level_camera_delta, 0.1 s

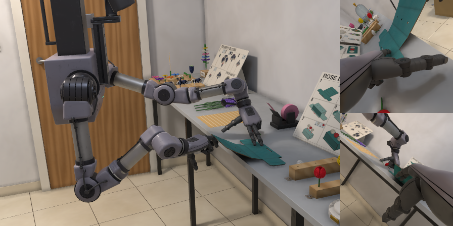R 99 602 1439, 45 82 36, 66 -57 49, 96, tips 15 -13 123, 26 105 124, 5 106 125, -11 40 67, -27 37 60. L 302 617 1641, 6 99 14, -26 -12 96, 96, tips 111 -8 76, 30 -143 97, 5 -155 99, -11 -38 59, -27 -36 54. Base. Camera 1419, -2 28 96, 100 6 0

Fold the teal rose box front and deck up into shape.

R520459502500498503500t500500500i500500500m500501500r501500500l500500500 L496506501503501502500t500500500i499504504m500510512r500500500l500500500 B500500500
